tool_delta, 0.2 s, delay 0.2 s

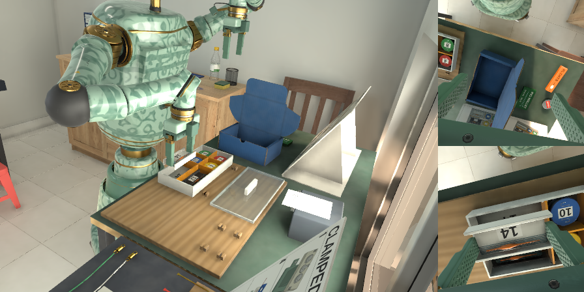R -72 431 800, -1 100 1, 50 0 87, 87. L 67 182 1142, 0 100 0, 43 0 90, 110. Camera 519, 4 44 90, 100 -10 0

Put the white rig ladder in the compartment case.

R499499539500500500490 L500500500
